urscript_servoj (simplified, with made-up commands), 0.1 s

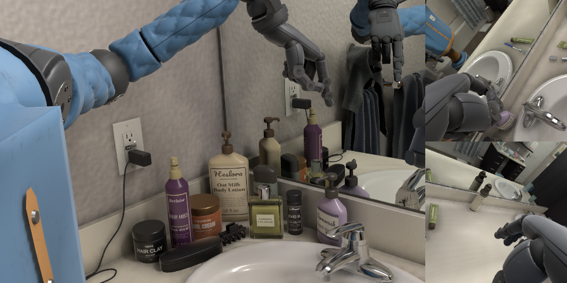R joints 113 4 -81 98 -104 99 -88, 427 69 436, 0 0 -100, 100 0 0, 96, tips 17 -13 122, 29 106 124, 6 107 125, -18 107 121. L joints -18 82 48 93 77 -91 15, 380 623 360, -15 -9 -99, -93 -32 17, 0, tips 35 -77 95, 29 -107 123, 6 -41 64, -13 -38 60. Torso joints 497. Camera 245 -211 531, -3 96 -28, 100 1 -8
right: servoj([1.9740, 0.0766, -1.4165, 1.7191, -1.8192, 1.7358, -1.5410])
right: rq_move(0)
right: set_thumb([0.017, -0.013, 0.122])
right: set_index([0.029, 0.106, 0.124])
right: set_middle([0.006, 0.107, 0.125])
right: set_ring([-0.018, 0.107, 0.121])
left: servoj([-0.3144, 1.4285, 0.8327, 1.6214, 1.3448, -1.5912, 0.2591])
left: rq_move(255)
left: set_thumb([0.035, -0.077, 0.095])
left: set_index([0.029, -0.107, 0.123])
left: set_middle([0.006, -0.041, 0.064])
left: set_ring([-0.013, -0.038, 0.060])
set_torso([0.497])

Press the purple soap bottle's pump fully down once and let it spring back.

left: servoj([-0.3624, 1.4956, 0.7124, 1.4678, 1.3565, -1.4602, 0.2877])
left: set_thumb([0.035, -0.078, 0.095])
left: set_index([0.030, -0.111, 0.121])
left: set_middle([0.006, -0.041, 0.065])
left: set_ring([-0.013, -0.038, 0.059])
